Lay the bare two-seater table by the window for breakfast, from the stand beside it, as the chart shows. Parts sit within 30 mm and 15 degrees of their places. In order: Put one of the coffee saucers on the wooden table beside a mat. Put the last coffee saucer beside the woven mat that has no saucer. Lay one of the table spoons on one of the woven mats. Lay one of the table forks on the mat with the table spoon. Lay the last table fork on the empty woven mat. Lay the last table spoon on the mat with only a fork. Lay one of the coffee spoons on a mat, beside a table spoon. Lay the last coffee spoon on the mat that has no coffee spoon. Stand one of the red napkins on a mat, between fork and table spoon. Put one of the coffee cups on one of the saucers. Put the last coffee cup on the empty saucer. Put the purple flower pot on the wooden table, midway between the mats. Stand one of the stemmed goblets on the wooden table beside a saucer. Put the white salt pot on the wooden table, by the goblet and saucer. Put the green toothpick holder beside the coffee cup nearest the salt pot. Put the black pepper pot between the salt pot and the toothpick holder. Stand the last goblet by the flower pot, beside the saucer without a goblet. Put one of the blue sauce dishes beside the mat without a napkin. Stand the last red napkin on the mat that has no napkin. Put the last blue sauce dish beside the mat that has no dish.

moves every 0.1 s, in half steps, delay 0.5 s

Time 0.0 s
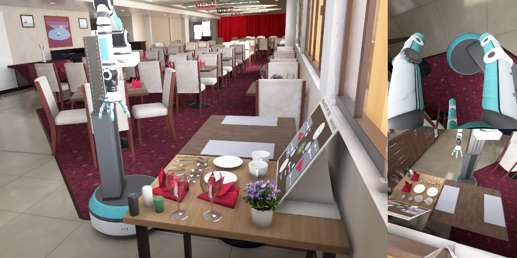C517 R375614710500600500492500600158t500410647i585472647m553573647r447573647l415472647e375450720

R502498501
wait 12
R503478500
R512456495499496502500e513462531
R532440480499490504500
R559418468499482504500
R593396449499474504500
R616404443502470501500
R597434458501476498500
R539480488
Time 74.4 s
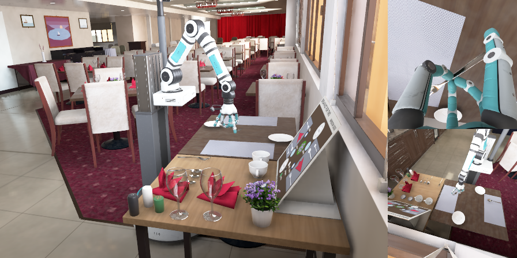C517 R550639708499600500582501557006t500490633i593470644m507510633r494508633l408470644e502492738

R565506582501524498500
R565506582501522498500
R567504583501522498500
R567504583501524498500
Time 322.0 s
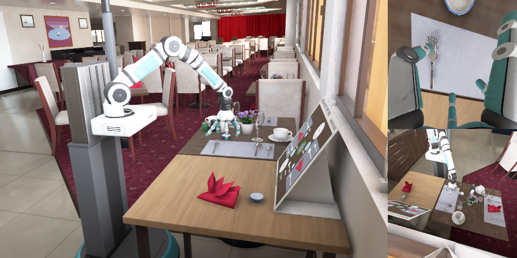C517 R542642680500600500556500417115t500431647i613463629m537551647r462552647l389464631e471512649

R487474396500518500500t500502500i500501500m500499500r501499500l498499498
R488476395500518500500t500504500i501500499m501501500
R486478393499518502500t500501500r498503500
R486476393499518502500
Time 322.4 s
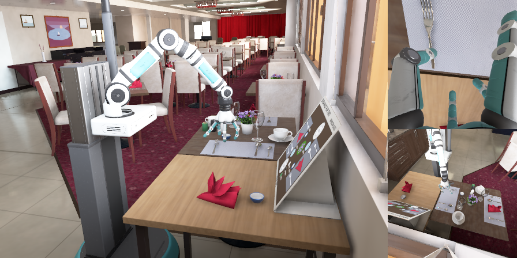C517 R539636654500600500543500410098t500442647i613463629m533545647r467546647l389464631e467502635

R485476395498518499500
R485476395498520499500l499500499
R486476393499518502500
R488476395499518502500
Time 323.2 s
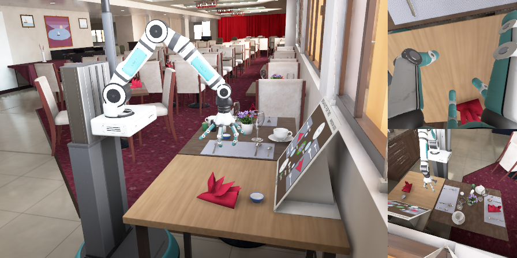C517 R534627611500600501518501402094t500445647i613463629m532544647r468544647l388463630e460494617

R486478393500518500500
R486480393498518499500
R485480395500518500500
R488484395500518500500
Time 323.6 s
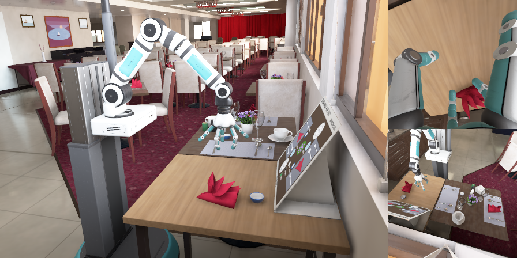C517 R531622586500600501503501400094t500445647i613463629m532544647r468544647l389464631e456493606

R486488393499518502500
R487494396497516500500
R487504402498512499500
R489514416500508500500
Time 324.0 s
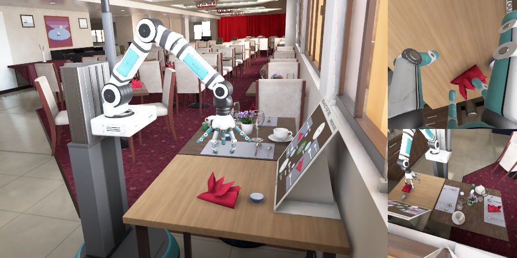C517 R528617562500600501489501401094t500445647i613463629m532544647r468544647l389464631e454495596

R493524442
R494526469
R496514489
R498504499
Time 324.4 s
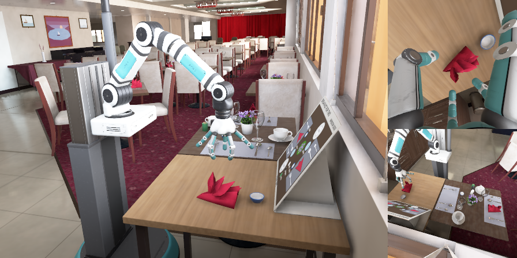C517 R526616540500600501477501403094t500445647i613463629m532544647r468544647l389464631e455499586

R499498502498500499500
R499498502
hold
hold
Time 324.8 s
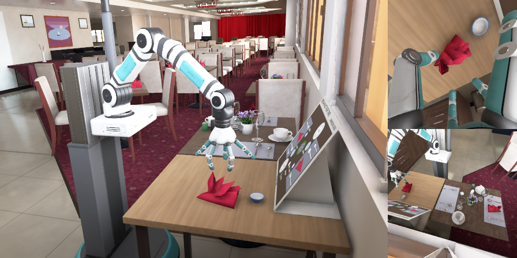C517 R525621528500600501474501403094t500445647i613463629m532544647r468544647l389464631e456504581

hold
hold
R499498502
R497498503
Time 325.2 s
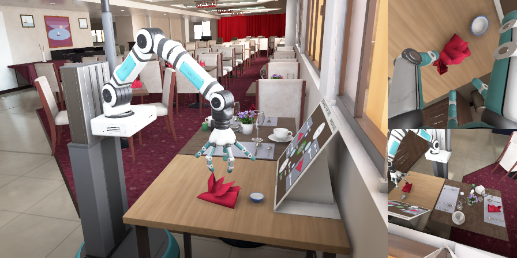C517 R525621528500600501474501403094t500445647i613463629m532544647r468544647l389464631e456504581

hold
R499498502
hold
R500500500
R498514499
R497534497
R497556497500502500500
R497572497
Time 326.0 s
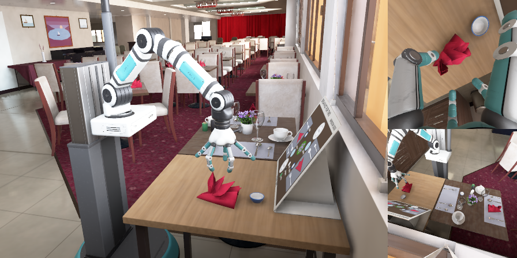C517 R525621529500600500474501403094t500445647i613463629m532544647r468544647l389464631e456504581

R497572497
R497562500497500500500
R499546502
R499534502
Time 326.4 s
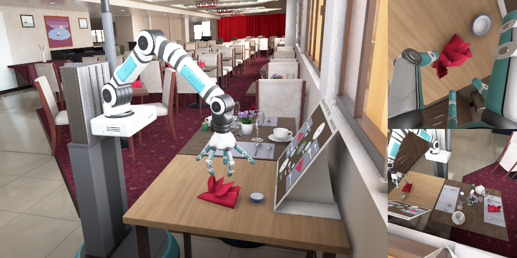C517 R525626528500600501474501403094t500445647i613463629m532544647r468544647l389464631e458506580

R497518500
R497506500
hold
hold
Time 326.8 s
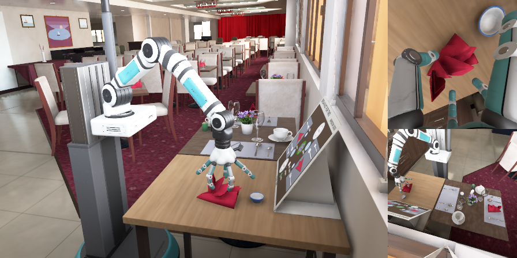C517 R524641528499600500473500404094t500445647i613463629m532544647r468544647l389464631e462513577

hold
Rt500503500m498498500r502498500
Rt500505500m497496500r503496500
Rt500505500
Rt500505500m497496500r503496500
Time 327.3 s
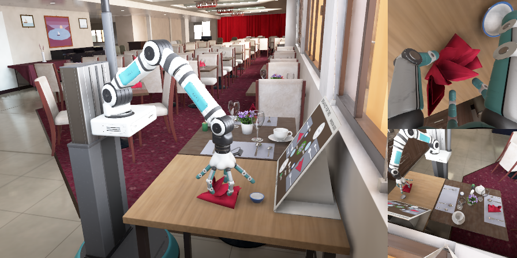C517 R524645528500600500473499404094t500445647i613463629m532544647r468544647l389464631e464515576

Rt500505500m497496500r503496500
Rt500505500m497496500r503496500
Rt500505500m497496500r503496500
Rt500505500m497496500r503496500
Rt500505500m497496500r503496500
Rt500505500m497496500r503496500
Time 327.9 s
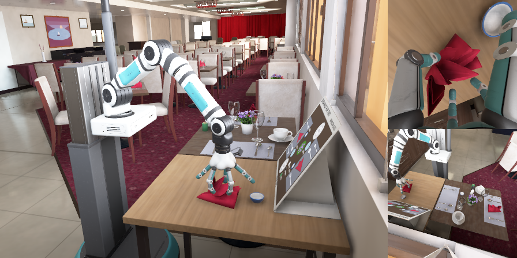C517 R524645528500600499473499404085t500450647i613463629m530541647r471541647l389464631e464515576

Rt500505500m497496500r503496500
Rt500505500m497496500r503496500
Rt500500499m500499500r503496500
Rt500499500r503496500
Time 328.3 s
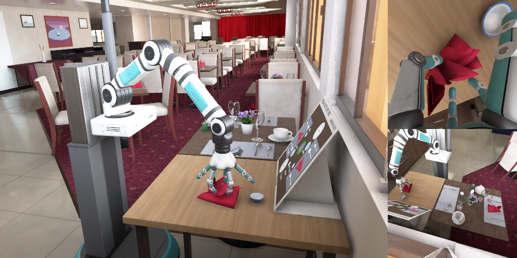C517 R524645528500600499473499404072t500457647i613463629m526536647r474536647l389464631e464515576

Rr503496500
Rr503496500
Rr503496500
Rr503495500
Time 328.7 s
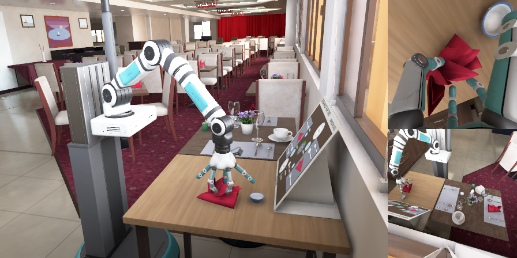C517 R524645528500600499473499404063t500461647i613463629m524533647r477532647l389464631e464515576

Rt500504499i499500501m498497499r501498499
Rt500509497i495501504m495494498r503495497l501500501
Rt500513496i494502505m493491497r505493496l504501504
Ri494502505m494492497r505492496l507502506
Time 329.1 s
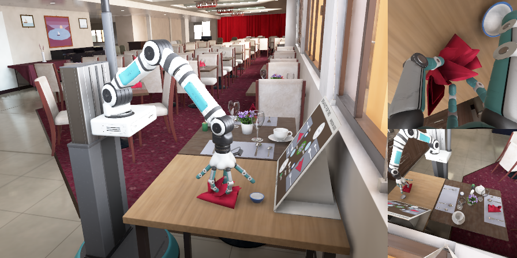C517 R524645528500600499473499404060t500460647i613463629m524533647r481527647l389464631e464515576

Ri494502505r505492496l507503506
Ri494502505m495492497l506502505
Ri494502505l505502504
Ri494502504r505492497
Ri494502504
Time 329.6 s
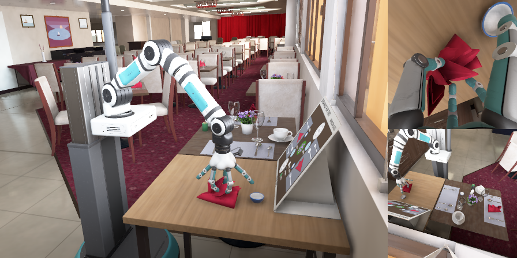C517 R524645528500600500473499404056t500462646i608465633m522531646r482526646l392465634e464515576

R499496502i494502504m496493498r504493498
R499490502t500509497i494502504m496494498r504494498l501500501
R499482502
R499476502r503495498
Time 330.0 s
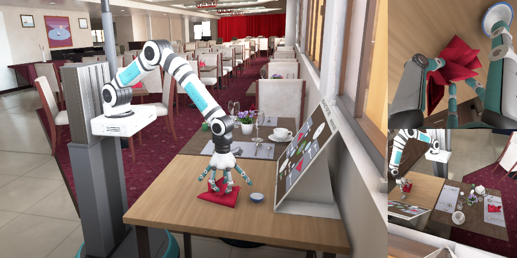C517 R524645528500600500473499404054t500463646i602467638m522531646r482525646l398467639e464515576

R500474510t500508498
R503474525t500507498m497495499
R507474542500496500500
R512476559500492500500
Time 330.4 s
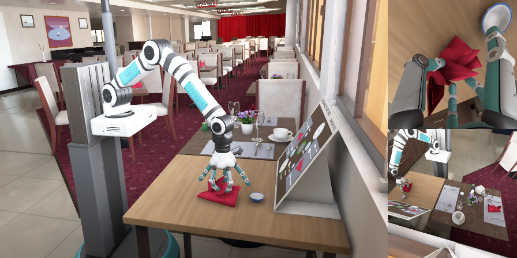C517 R525644528500600499473499404053t500463646i595469643m522530646r483524646l400468640e463515576

R515478574500484500500t500508497m496494498r503494497
R518482589500476500500
R520486599503470500500
R521490605503466500500
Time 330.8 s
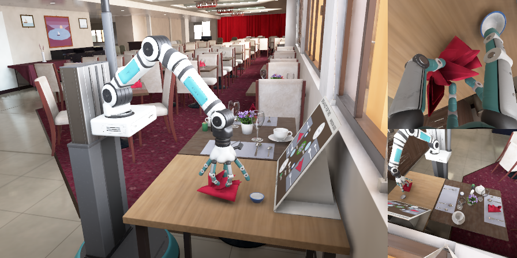C517 R525639532500600499474499404053t500464646i593470644m522530646r483524646l401468640e462512578

R521492605500464500500
R521494605500466500500
R521494605501466498500
R519496603503466500500
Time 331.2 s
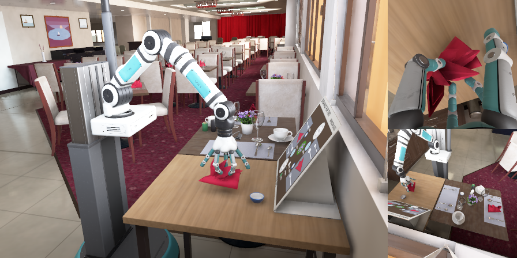C517 R529635549500600499488499401052t500464646i593470644m522529646r483523645l401467640e462506587

R519496603502466501500
R522496603500466500500t500507498r503496499
R521498605501464498500
R519498603503464500500
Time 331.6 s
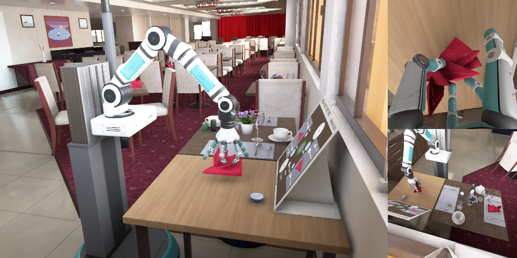C517 R534633572500600499514499401051t500464646i593470644m522529646r483523645l401467640e464502598

R519496603502466501500
R520496602500466500500
R522498603501466498500
R520498602503466500500
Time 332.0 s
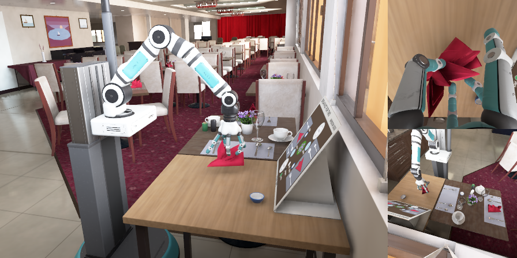C517 R539633595500600499539499408051t500465646i593470644m521529646r483523645l401467640e466501608

R520498602503466500500
R519498603501466498500
R521500605501466498500
R521500605500466500500
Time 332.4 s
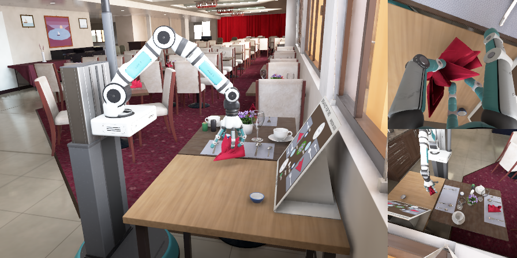C517 R544633617500600499562499422050t500465646i593470644m521529646r484523646l401467640e468502618

R520502602500466500500
R520504602501466498500
R518508598503470500500
R516512591503478500500
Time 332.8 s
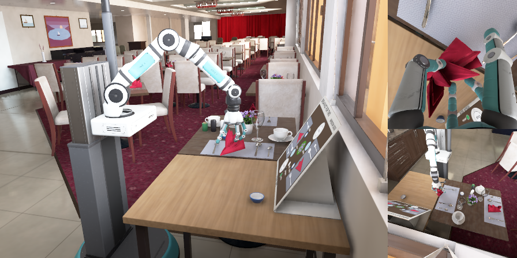C517 R549633643500600500582500443050t500465646i593470644m521529646r484523646l401467640e471506631

R513518575501488498500
R510526554t500506498m496495498r503495498
R506530533
R503530515
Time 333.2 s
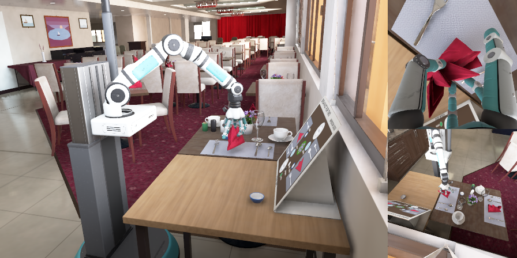C517 R554634663500600499593500462049t500466646i593470644m521528646r484523646l401467640e473511639

R499522502t500507498
R497510497r503496499
hold
R497496500500498500500
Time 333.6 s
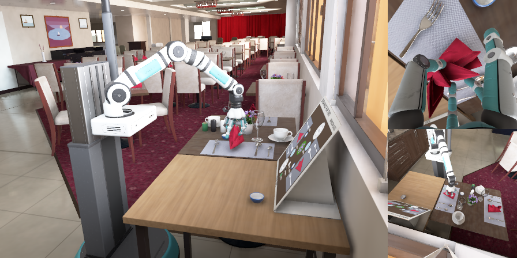C517 R557640678500600499595500470049t500466646i593470644m521528646r484522646l401467640e477519648

hold
Rm496494498r503495498
hold
hold
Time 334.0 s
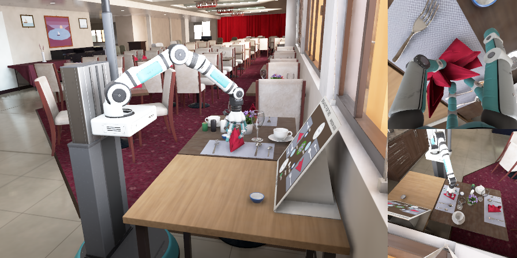C517 R557644679500600500595500470048t500466646i593470644m520528646r484522646l401467640e478523649

R498496496
hold
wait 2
Rt500504499m498497499r502497499
Rt500501500m500499500r500499500
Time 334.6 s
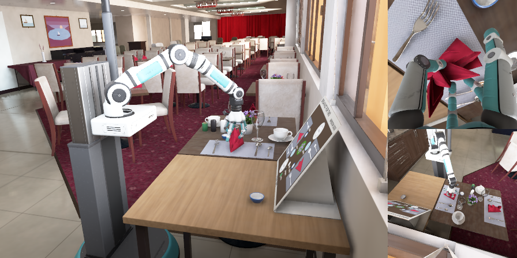C517 R557644679500600500596500470047t500466646i593470644m520527646r484522646l401467640e478523649

Rt500499500m500501500r500501500
Rm501501500r499501500
Rt500499500r499501500
Rt500498500m501502500r499501500
Rt500496500m503504500r497503500
Rt500491500i509497494m505507501r493509500l494498496
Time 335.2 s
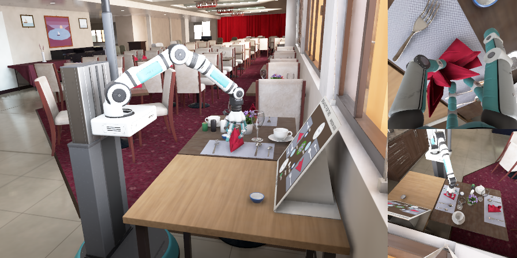C517 R557644679500600500596500470047t500466646i593470644m520527646r484522646l401467640e478523649

Rt500489500i511497493m507509501r490514500l491497492
Rt500488500i511496492m508511501r490515500l491497493
Rt500490500i510497492m507510500r491512500l493498494
Rt500494500i509497493m504506500
Rt500498500i508498493m502502500
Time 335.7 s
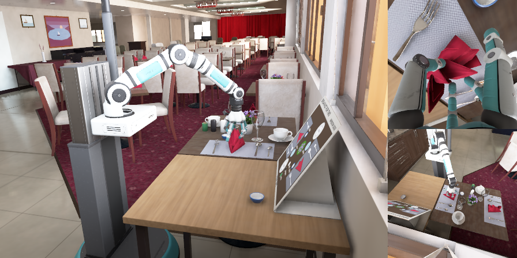C517 R557644679500600500596500470054t500462646i593470644m522530646r482524646l400467640e478523649

Rl496499497
hold
hold
R498480499m499500500l496499496
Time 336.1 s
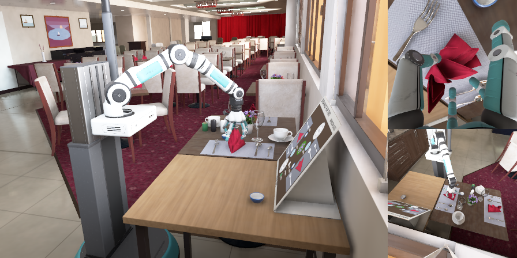C517 R557644679500600500596500470082t500450646i605466636m529540647r472538647l394465635e478523649

R498460499l497499497
R497440497
R496432499
R498436499
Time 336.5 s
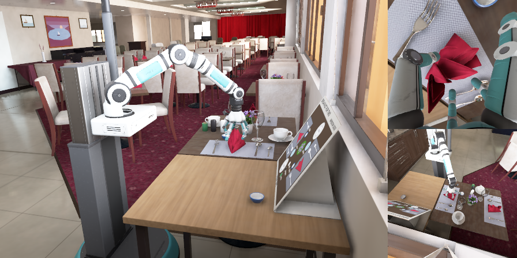C517 R557644679500600500596500470089t500448646i612464629m531542647r469542646l390464632e478523649

R498452499
R498472499
hold
hold
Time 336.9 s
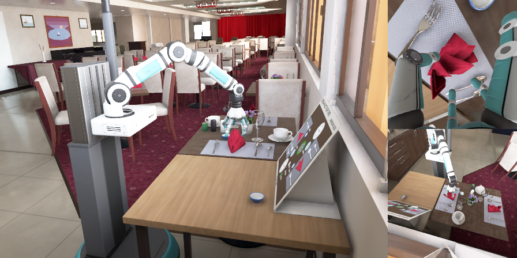C517 R557636679500600500596500470088t500448646i612464629m530543647r469542646l388464629e476519648

hold
Rt500498501i499500501m501501501r499502501l501500501
Rt500489503i493502506m507508502r494509502l507502506
Rt500477503i483505512m515519502r486520502l517505512
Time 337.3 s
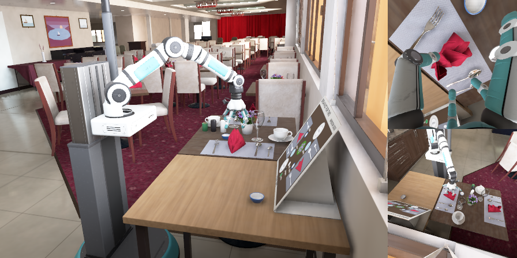C517 R557626679500600500596500470088t500448646i612464629m530543647r469542646l387464629e473514647

Rt500472501i477507515m519526500r482525500l524508515
Rt500476498i479507512m516523498r483523498l521507512
Rt500485497
Rt500490497i494502503
hold
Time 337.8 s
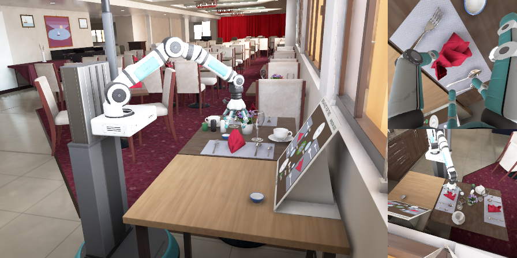C517 R557626679500600500596500470109t500437649i606466634m537550649r464550649l394465635e473514647

Rt500498500
hold
R502498488t500507500i496501500m498497499r502497500l504501500
R511496470t500510500i493502500m496494500r504494500l507502500
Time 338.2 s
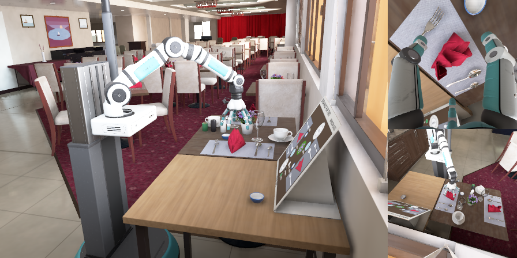C517 R557626679500600500596500470158t500412647i586472646m552573647r447573647l414472646e473514647

R523496447t500511500i490503500m495492500r506492500l509503500
R532498423500498500500t500509500i490503500m494492500r506492500l510503500
R537498407500494500500t500507500i490503500m494492500r506492500l510503500
R537496398500494500500t500506500i490503500m494492500r506492500l510503500
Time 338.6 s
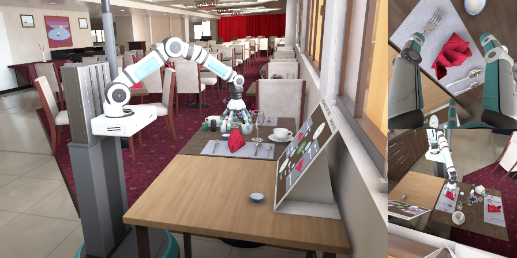C517 R557626679500600500596500470158t500410647i586472646m553573647r447573647l414472646e473514647

R534496396501494498500t500505500i489504500m494492500r506492500l511504500
R529496395501492498500t500505500i489504500m494491500r506492500l511504500
R525496394498492499500t500506500i489504500m494492500r506491500l511504500
R522498391498494499500t500507500i489504500m494491500r506491500l511504500
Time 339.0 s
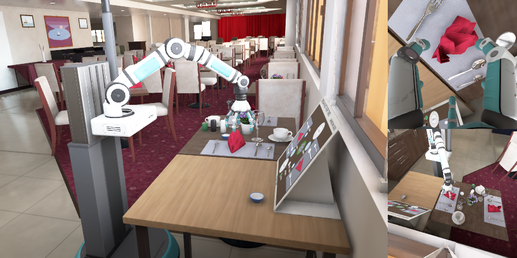C517 R564626663500600500596500472137t500424647i573476647m545562647r455562647l427476647e477516640

R519498391500494500500t500508500i489504500m494491500r506491500l511503500
R516496392500492500500t500508500i489504500m493491500r507491500l511503500
R510498390498492499500t500509500i489503500m493491500r507491500l511503500
R506498389498494499500t500509500i495501500m496495500r506492500l505502500
